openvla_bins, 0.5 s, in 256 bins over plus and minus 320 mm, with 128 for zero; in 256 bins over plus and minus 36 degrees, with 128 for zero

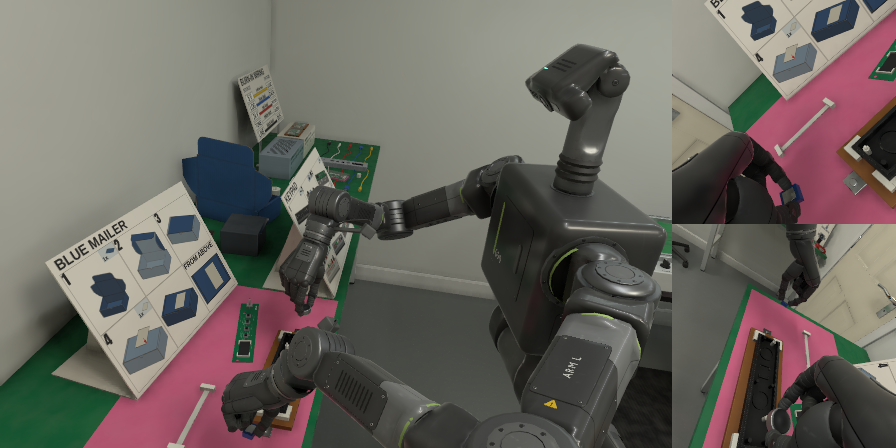R -64 173 1021, -8 89 45, -46 36 -81, 12, tips 15 28 124, 15 65 125, 7 45 63, -10 43 56, -22 42 51. L -136 325 780, -11 90 43, 95 22 -22, 4, tips 15 -34 124, 15 -61 125, 7 -45 63, -10 -43 56, -22 -42 51. Base. Camera 726, 8 -89 -44

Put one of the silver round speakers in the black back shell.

118 156 122 133 80 105 0 128 128 128 128 128 128 128 128 128 128 128 128 128 128 128 125 147 137 128 128 128 0 128 128 128 128 128 128 128 128 128 128 128 128 128 128 128 128 128 128
